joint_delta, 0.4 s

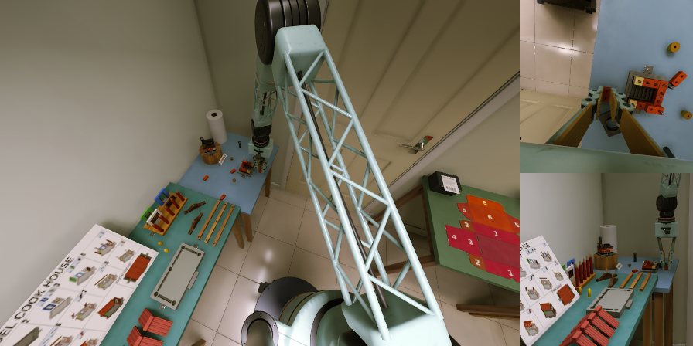R joints -36 64 97 -1 19 34, 677 465 27, 0 -1 -100, -4 100 -1, 16. Torso joints 255. Camera 47 235 944, 53 20 -82, 35 -94 0

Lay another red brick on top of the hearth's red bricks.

R495485501500514505492
